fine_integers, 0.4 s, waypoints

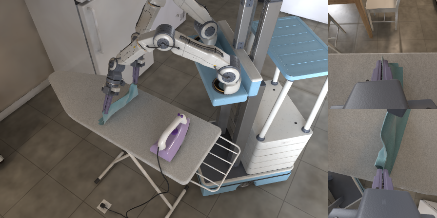R 706 -60 984, 21 29 -93, 81 -59 0, 2. L 881 133 985, 40 48 -78, 76 -65 -1, 2. Camera 731 1100 2035, -10 -66 -75, -98 19 -3
70581,-5950,98449,-26182,-13366,-4891,182,88065,13275,98499,-24741,-11452,-8596,212

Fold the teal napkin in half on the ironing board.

75774,-10481,101841,-26211,-13373,-4850,7,92796,9382,102274,-24737,-11444,-8617,157
